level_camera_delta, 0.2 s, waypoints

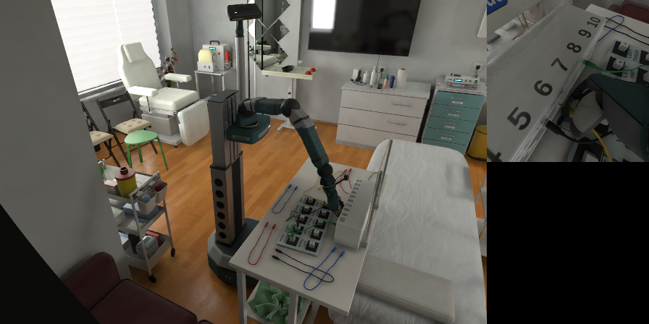R 474 1017 1266, 57 79 23, -32 47 -82, 2, tips 19 34 107, 19 56 107, 7 45 63. Base. Camera 1915, -1 49 87, 100 3 0

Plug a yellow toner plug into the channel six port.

R496500502500500500498t502513493i502488493m500500500 B500500500
